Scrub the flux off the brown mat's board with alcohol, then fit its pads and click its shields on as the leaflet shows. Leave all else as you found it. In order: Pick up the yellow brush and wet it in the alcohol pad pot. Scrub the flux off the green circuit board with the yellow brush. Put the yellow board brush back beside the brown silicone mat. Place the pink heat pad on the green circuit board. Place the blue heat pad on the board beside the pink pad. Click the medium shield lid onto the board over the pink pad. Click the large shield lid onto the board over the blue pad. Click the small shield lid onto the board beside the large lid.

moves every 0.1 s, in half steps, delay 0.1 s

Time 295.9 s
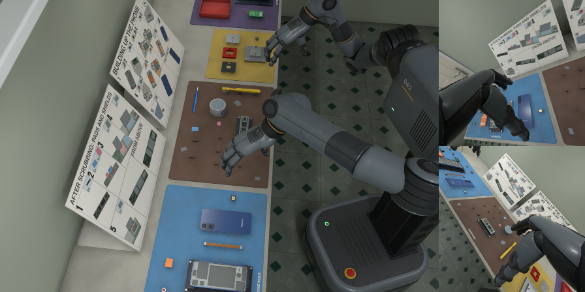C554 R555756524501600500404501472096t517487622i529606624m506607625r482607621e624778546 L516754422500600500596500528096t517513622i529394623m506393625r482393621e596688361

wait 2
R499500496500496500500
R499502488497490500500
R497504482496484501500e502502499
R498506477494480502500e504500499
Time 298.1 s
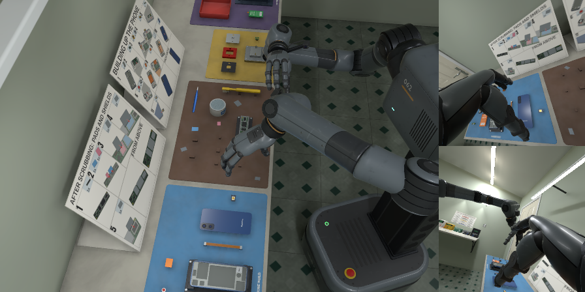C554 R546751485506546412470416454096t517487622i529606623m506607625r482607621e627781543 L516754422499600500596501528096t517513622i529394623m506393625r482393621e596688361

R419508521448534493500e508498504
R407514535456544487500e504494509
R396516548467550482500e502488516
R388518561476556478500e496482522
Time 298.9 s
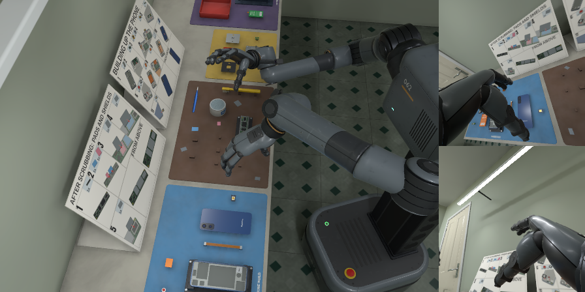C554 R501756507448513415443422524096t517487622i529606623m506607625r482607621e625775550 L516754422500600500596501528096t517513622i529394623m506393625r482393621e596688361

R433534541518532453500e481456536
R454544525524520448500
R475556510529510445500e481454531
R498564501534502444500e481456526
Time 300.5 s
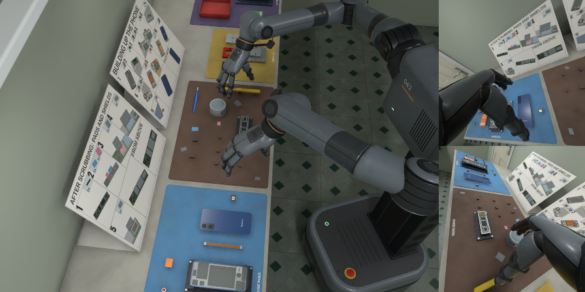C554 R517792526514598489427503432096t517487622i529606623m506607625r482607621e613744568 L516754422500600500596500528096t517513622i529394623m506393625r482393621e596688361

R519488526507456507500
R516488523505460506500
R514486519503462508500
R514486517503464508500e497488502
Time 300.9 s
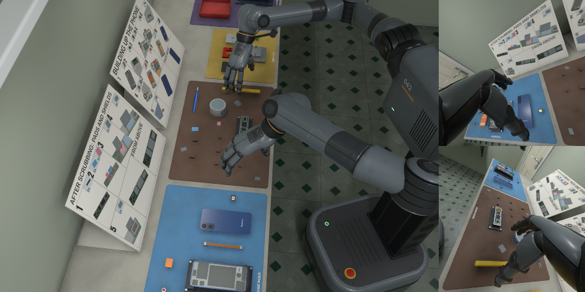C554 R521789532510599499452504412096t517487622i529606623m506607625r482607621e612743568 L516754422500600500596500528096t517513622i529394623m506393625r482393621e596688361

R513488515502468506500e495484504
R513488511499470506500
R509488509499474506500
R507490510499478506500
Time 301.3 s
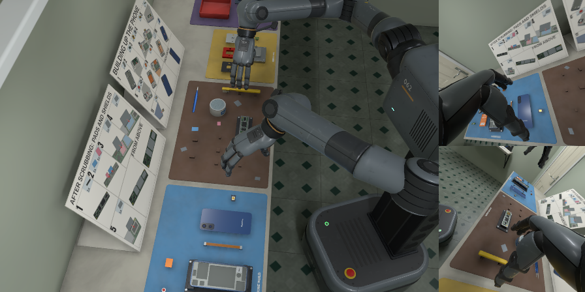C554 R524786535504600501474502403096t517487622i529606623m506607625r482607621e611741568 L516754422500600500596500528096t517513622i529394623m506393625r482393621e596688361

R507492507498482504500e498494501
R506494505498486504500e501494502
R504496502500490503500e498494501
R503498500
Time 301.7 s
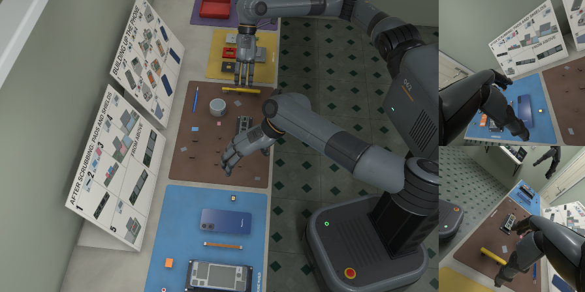C554 R525785536500600500487500401096t517487622i529606623m506607625r482607621e611740568 L516754422500600500596500528096t517513622i529394623m506393625r482393621e596688361

R501498502500498500500
hold
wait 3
Rr501492501
Rr503463497
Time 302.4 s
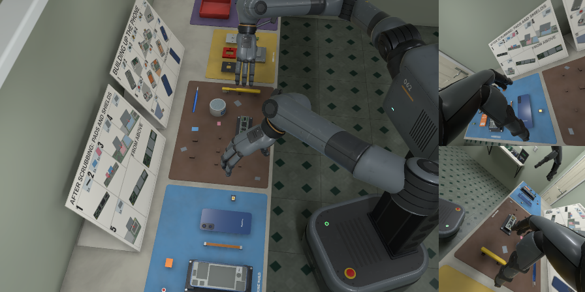C554 R525785536500600500489500401096t517487622i529606623m506607625r482607621e611740568 L516754422500600500596500528096t517513622i529394623m506393625r482393621e596688361

Rr505438472
Rr504448451
Rr501475456
Rr500495477
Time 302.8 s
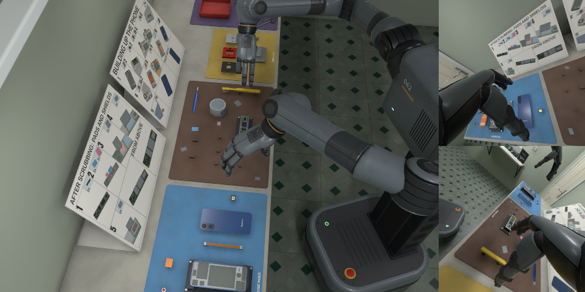C554 R525785536500600500489500401096t517487622i529606623m506607625r487544593e611740568 L516754422500600500596500528096t517513622i529394623m506393625r482393621e596688361

hold
Rr500500495
R500502500t500505501i499495501m500494500 L507500485
R502508499t500511502i499489501m500489500 L518500457
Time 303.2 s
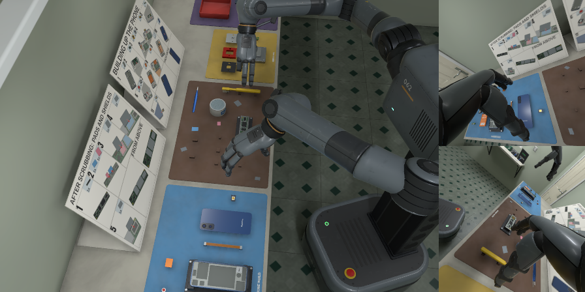C554 R525785536500600500489500401096t517487622i529606623m506607625r487540570e611740568 L516754422500600500596500528096t517513622i529394623m506393625r482393621e596688361

R502512499t500514502i499488501m500488500 L529500430
R500512497t500511501i499488500m500488500 L535500411
R500510497i499488500m500488500 L539500403
R502512499i499489500m500488500 L540498402
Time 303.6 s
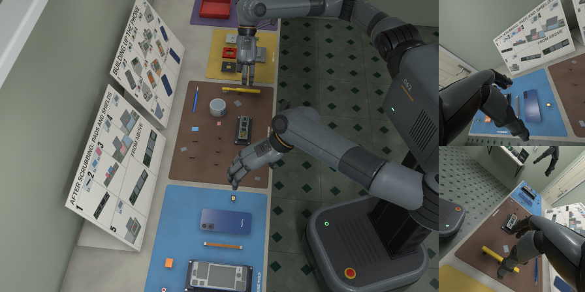C554 R525787536500600500489500401076t517501625i528592625m506593625r487540567e611741568 L522754409499600500596501528096t517513622i529394623m506393625r482393621e604687350

R500514500t500503498i499489500m500488500 L540498405
R500512500t500508499i500495500m500490500 L540500405
R500512500500498500500t500510500i500495500m500495500 L540500402e579504453
R502512499t500512500i500497500m500497500 L540500402e581504459
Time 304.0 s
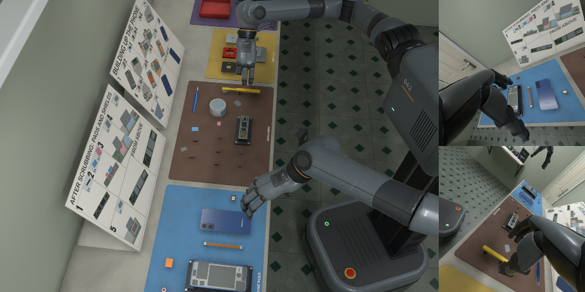C554 R525790536500600500489500401055t517507624i526578625m506578625r487540567e611742568 L530754388499600500596501528096t517513622i529394623m506393625r482393621e620688336

R500512500t500506500i500495499m500496499r500500499 L539500403e582510463
R500512500t499500500i500499500m500499500 L539500403e581512469
R500512500t500502500 L536500410
R500512500t500510499i500496500m500497500r500500499 L531500423
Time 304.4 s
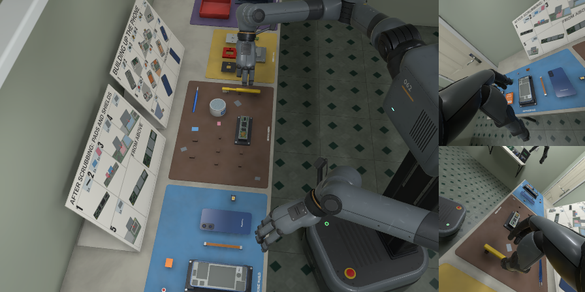C554 R525792536500600500489500401042t517516624i526574624m506574624r487540566e611743568 L539754366499600500596501528096t517513622i529394623m506393625r482393621e638690328

R500510500t500502500i500499500m500501500r500500501 L521500448
Rt499500500i500501500m500501500r500500501 L508500477
Rt500497500
Rt500499500 L498500501
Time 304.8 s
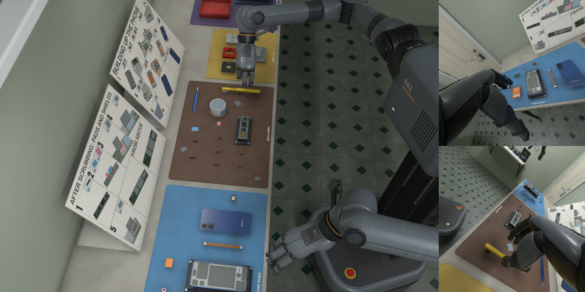C554 R525794536500600500489500401038t517519624i526574625m506575624r487540567e611743567 L544754354499600500596501528096t517513622i529394623m506393625r482393621e648692325

hold
hold
hold
R499518498t500506500i500495500m500495500
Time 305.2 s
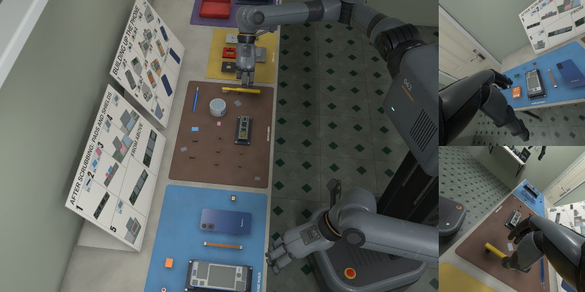C554 R525794536500600500489500401040t517518623i526575625m506575624r487540567e611743567 L543754354499600500596501528096t517513622i529394623m506393625r482393621e648692325

R498538497t500510500
R499548496t500505500i499495500m500495500 L500500500
R500548497t500504500i499495500m500495500
R500542497t500503500i500495500m500495500
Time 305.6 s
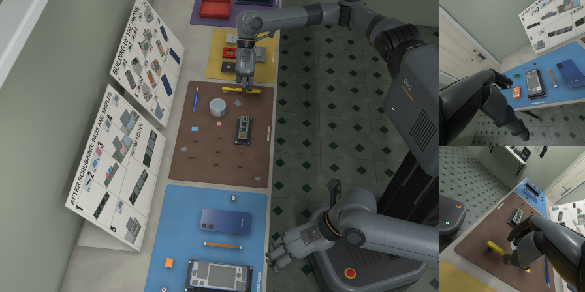C554 R525801536501600500489500401028t517526623i526570625m506570624r487540567e610746566 L543754354499600500596501528096t517513622i529394623m506393625r482393621e648692325

R499532498t501506499i500497499m500498499r500500499
R500518500t500501500i500498500m500498500r500500499
Rt500503499i500497499m500498499
Rt501509498i500494499m500494499r500500498
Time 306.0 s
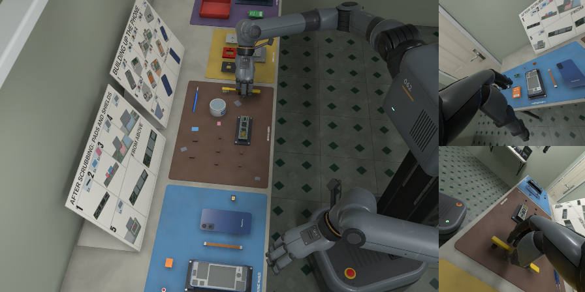C554 R525808535500600500489500401020t517530623i525565624m506566624r487540566e610749565 L543754354499600500596501528096t517513622i529394623m506393625r482393621e648692325

Rt500501500i500499500m500499500r500500501
Rt501507498i500497499m500497499r500500499
R500500500t501516494i499492497m500493497r500500497
Rt502523490i499488496m500489495r500500497
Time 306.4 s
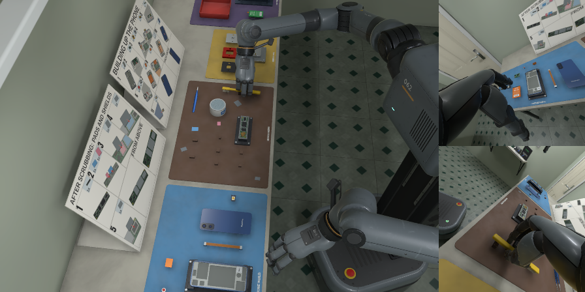C554 R525808535500600500489500401012t517534622i525562624m506562623r487540566e610749565 L543754354499600500596501528096t517513622i529394623m506393625r482393621e648692325

R500496500t502520492r500500497
R500478500i499488496m500490496r500500497
R502460499
R502452499t503520492i499487496m500489496r500500497
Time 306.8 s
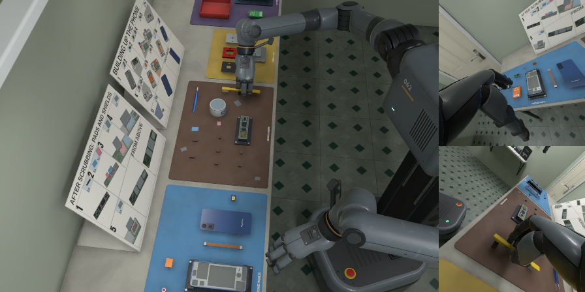C554 R525806535500600500489500401007t517538621i525561623m506560623r487540562e610748565 L543754354499600500596501528096t517513622i529394623m506393625r482393621e648692325

R500452500t503521492
R500470500e503482508
R500490500500500500500r500501498
hold
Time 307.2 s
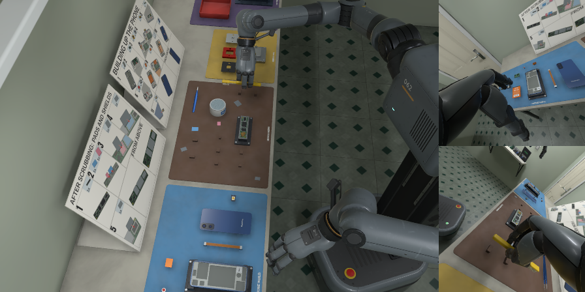C554 R525797535500600500489500401006t517537622i525560624m506560623r487540559e611745567 L544754354499600500596501528096t517513622i529394623m506393625r482393621e648692325

hold
Rr500502499
hold
R500500497
R496500481
R490500463500500503500
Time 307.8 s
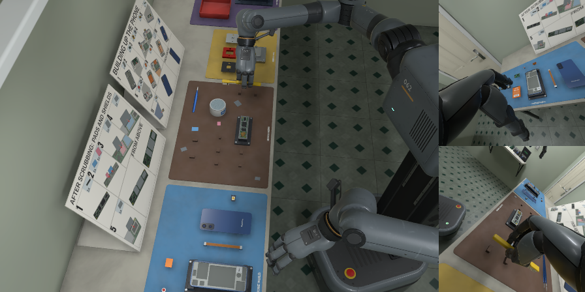C554 R525797535500600500489500401006t517537622i525560624m506560623r486543556e611744567 L543754354499600500596501528096t517513622i529394623m506393625r482393621e648692325

R485498444
R480496431
R478498425500502503500
R480500431
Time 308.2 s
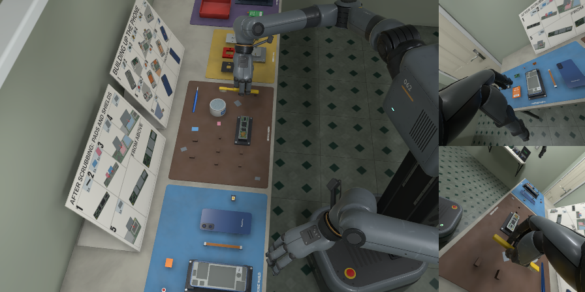C554 R521797524499600500489500401006t517537622i525560624m506560623r486543556e607746565 L543754354499600500596501528096t517513622i529394623m506393625r482393621e648692325

R484506450499500496500
R489514471499500488500
R495518489499500486500
R498516497498500487500
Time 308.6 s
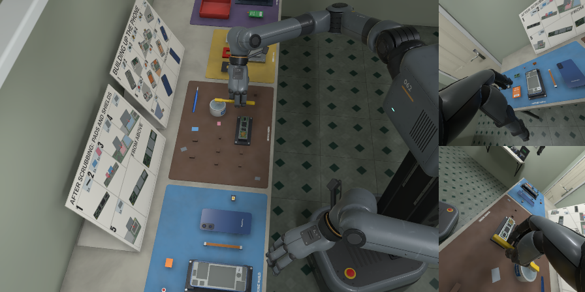C554 R518799513503600500489500401006t517537622i525560624m506560623r486543556e600748562 L544754354499600500596501528096t517513622i529394623m506393625r482393621e648692325

R498508501
R501502502500500497500
hold
hold
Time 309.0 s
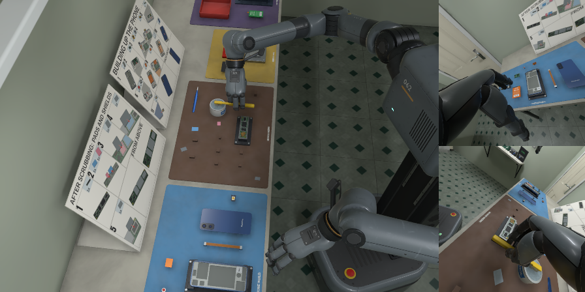C554 R518801512509600499489500401006t517537622i525560624m506560623r486543556e597750560 L543754354499600500596501528096t517513622i529394623m506393625r482393621e648692325

Rt504521491m500489495
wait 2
R500504500
R500506500
R500504500499500498500
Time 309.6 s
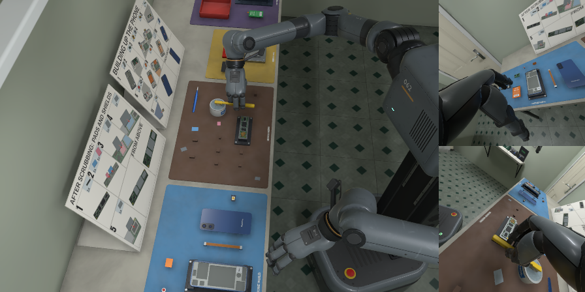C554 R518801512509600499489500401006t517537622i525560624m506559623r486543556e597750560 L543754354499600500596501528096t517513622i529394623m506393625r482393621e648692325

hold
hold
hold
hold
R502488499501500509500
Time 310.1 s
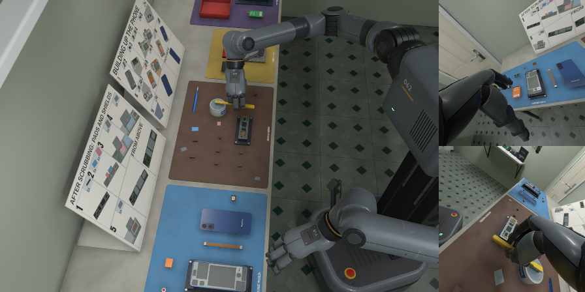C554 R518801512510600499489500401006t518537622i525560624m506559623r486543556e597750560 L543754354499600500596501528096t517513622i529394623m506393625r482393621e648692325

R505478494502500516500
R523478474502500516500
R541484451501498512500e534486520
R554490431500496507500
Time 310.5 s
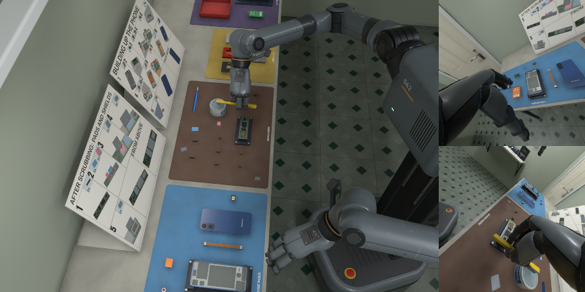C554 R521798508500600500489500401006t518537622i525560624m506559623r486543556e601748562 L543754354500600500596501528096t517513622i529394623m506393625r482393621e648692325

R560496420
R564500414498498501500
R562502418499496498500
R550512432498496494500
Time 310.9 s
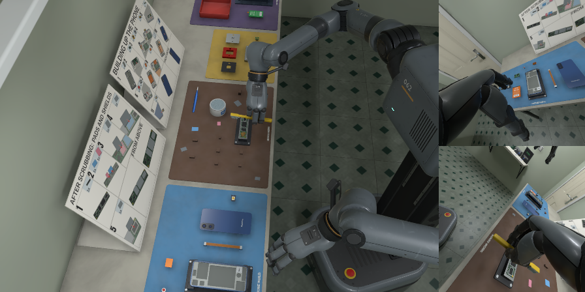C554 R534797491497600501491500400006t518537622i525560624m506559623r486543556e606747565 L543754354500600500596501528096t517513622i529394623m506393625r482393621e648692325

R535522453498498487500
R517528476498500484500
R503528493498500484500
R493518500
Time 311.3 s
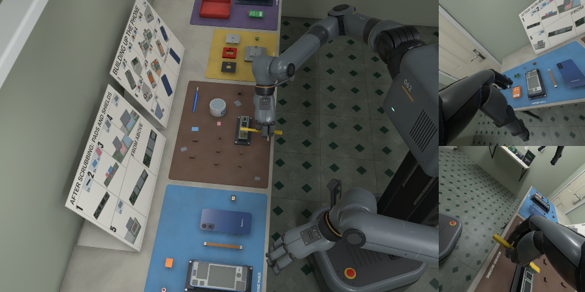C554 R540802482507600500492501400006t518537622i525560624m506559623r486543556e604750563 L543754354499600500596501528096t517513622i529394623m506393625r482393621e648692325

R488506501
R497500500
R509500499
R515500497
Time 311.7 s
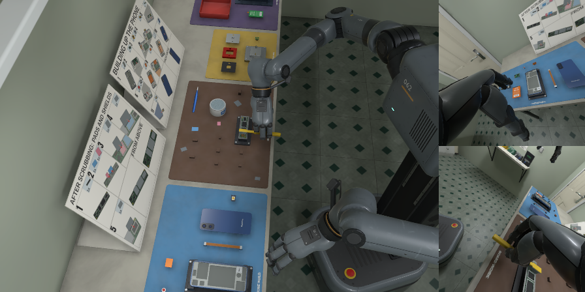C554 R539803482509600499493500400006t518537622i525560624m506559623r486543556e602752561 L543754354499600500596501528096t517513622i529394623m506393625r482393621e648692325

R515500497
R502500499
R489500498
R484500499
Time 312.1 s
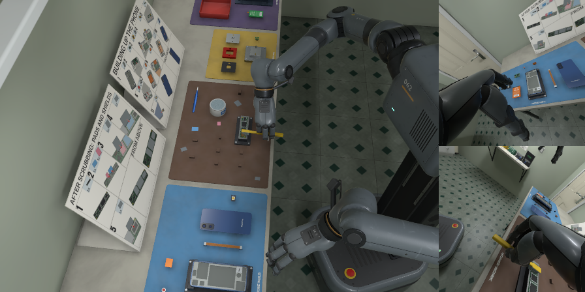C554 R541803482509600499493500400006t518537622i525560624m506559623r486543556e604752562 L544754354499600500596501528096t517513622i529394623m506393625r482393621e648692325

R484500499
R499500498
R510500497
R516500496
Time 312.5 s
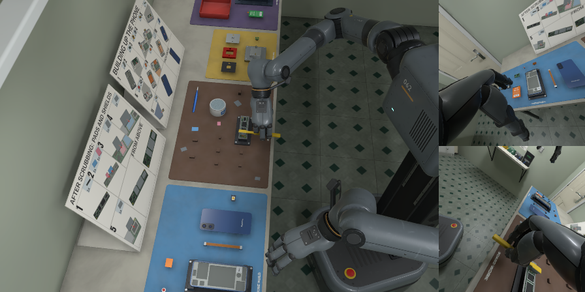C554 R539803481509600499493500400006t518537622i525560624m506559623r486543556e602752561 L543754354499600500596501528096t517513622i529394623m506393625r482393621e648692325

R514500495
R503500498
R490500500
R484500499
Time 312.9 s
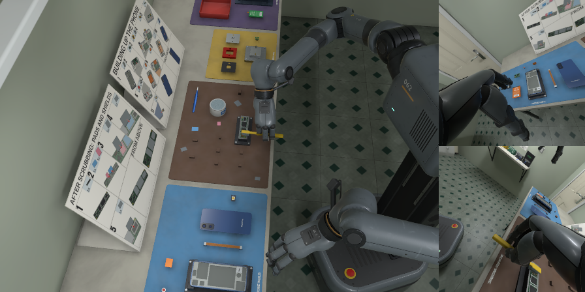C554 R541803481509600499493500400006t518537622i525560624m506559623r486543556e603752561 L544754354499600500596501528096t517513622i529394623m506393625r482393621e648692325

R486500498
R496500498
R510500497t502521492i499486495m500491496
R518500497
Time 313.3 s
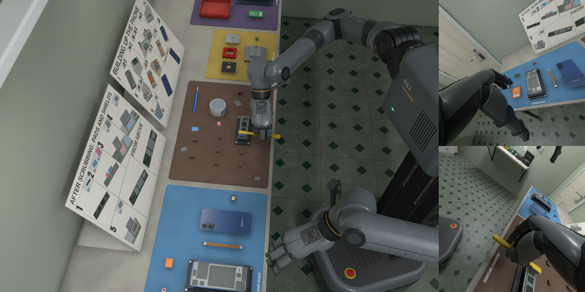C554 R539803480509600499493500400006t518537622i525560624m506559623r486543556e601753560 L543754354499600500596501528096t517513622i529394623m506393625r482393621e648692325

R515500497
R502500499
R489500498
R484500499
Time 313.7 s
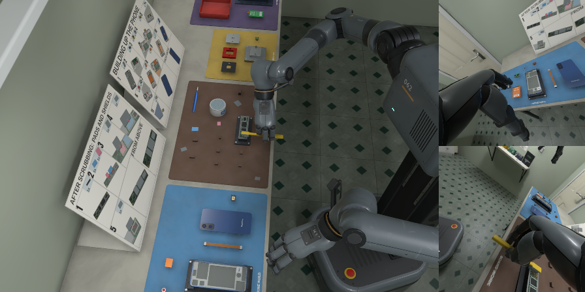C554 R540803480509600499493500400006t517537623i525560624m506559623r486543556e603752561 L544754354499600500596501528096t517513622i529394623m506393625r482393621e648692325

R484500499
R497500500
R510500497
R516500496
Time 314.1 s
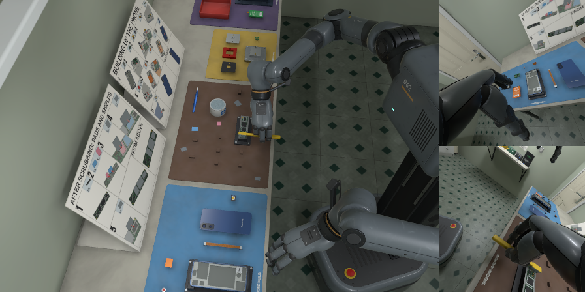C554 R539803479509600499493500400006t517537623i525560624m506559623r486543556e601753560 L543754354499600500596501528096t517513622i529394623m506393625r482393621e648692325

R515500497
R502500499
R492496499
R492484499499500506500
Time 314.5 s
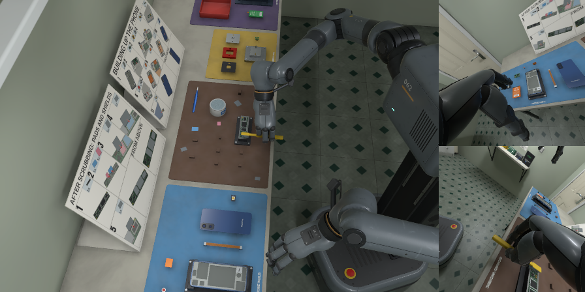C554 R540803479509600499493500400006t517537623i525560624m506559623r486543556e602753561 L544754354499600500596501528096t517513622i529394623m506393625r482393621e648692325

R498472501501500512500
R503466500502500516500
R504468499501500514500
R503480500500500510500
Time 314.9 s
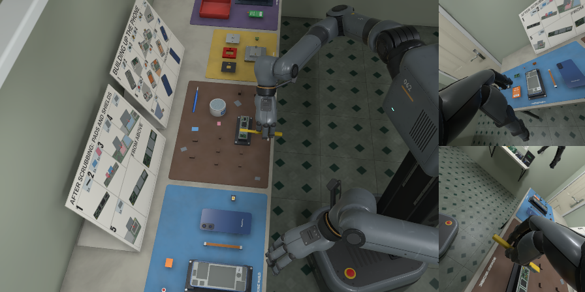C554 R540797479500600500493500400006t517537622i525560624m506559623r486543556e603750562 L543754354499600500596501528096t517513622i529394623m506393625r482393621e648692325

hold
hold
hold
hold
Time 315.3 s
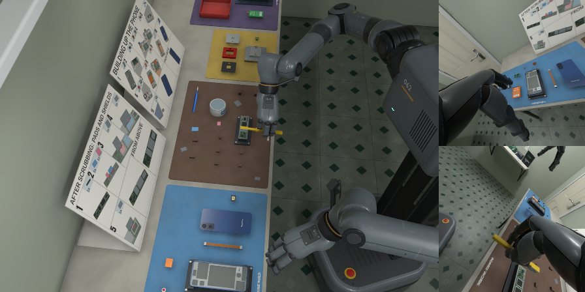C554 R540796479497600500492500400006t517537623i525560624m506559623r486543556e605749563 L543754354499600500596501528096t517513622i529394623m506393625r482393621e648692325

R494500526
R485500555
R480500578500500497500
R475500592
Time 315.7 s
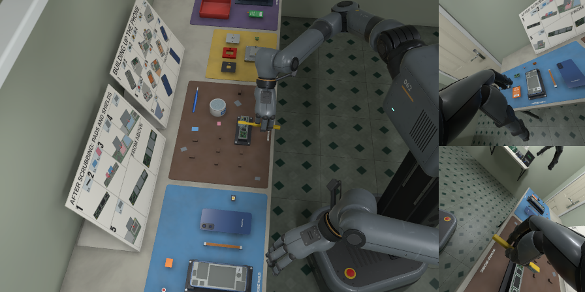C554 R538795487497600500493500400006t517537623i525560624m506559623r486543556e607748565 L543754354499600500596501528096t517513622i529394623m506393625r482393621e648692325

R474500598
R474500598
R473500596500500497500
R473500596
